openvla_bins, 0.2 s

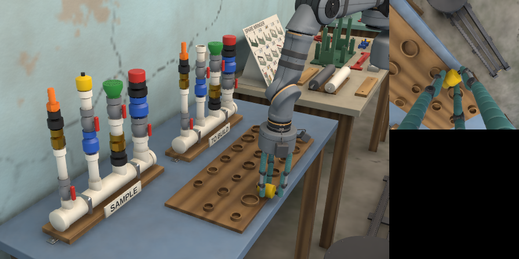R 219 172 1280, -3 90 44, 88 24 -42, 44. Base. Camera 1504, 0 -90 -43

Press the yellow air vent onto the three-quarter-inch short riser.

128 128 128 128 128 128 69 128 128 128
